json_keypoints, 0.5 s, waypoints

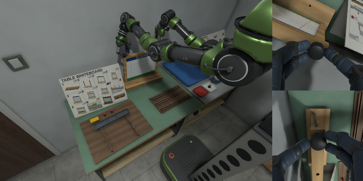R 742 -27 316, -9 0 -100, -100 -1 9, 22, tips 0 -20 145, 12 20 147, -12 19 146. L 766 283 315, 2 -8 -100, -22 97 -8, 21, tips 0 19 145, 12 -20 147, -12 -19 147. Base. Camera -37 666 874, 58 -36 -73, -52 -86 1
{"right": {"points": [753.0, -27.0, 435.1, 763.1, -27.1, 313.7, 720.9, -27.6, 317.6], "thumb": [0.0, -20.2, 145.2], "index": [11.5, 19.6, 146.7], "middle": [-11.5, 18.9, 146.5]}, "left": {"points": [763.5, 293.0, 434.7, 760.9, 303.2, 313.4, 770.1, 263.0, 316.9], "thumb": [0.0, 18.7, 145.5], "index": [11.5, -20.1, 146.7], "middle": [-11.5, -19.4, 146.9]}, "base": [0.0, 0.0, 0.000]}

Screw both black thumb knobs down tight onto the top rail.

{"right": {"points": [751.9, -33.9, 434.8, 753.0, -35.7, 314.1, 731.3, -23.4, 316.3], "thumb": [0.0, -14.2, 143.5], "index": [11.5, 15.0, 145.0], "middle": [-11.5, 14.8, 144.8]}, "left": {"points": [770.4, 291.8, 434.2, 770.2, 293.2, 313.6, 763.2, 270.4, 315.8], "thumb": [0.0, 8.9, 141.8], "index": [11.5, -11.9, 144.0], "middle": [-11.5, -12.1, 144.2]}, "base": [0.0, -0.1, 0.000]}
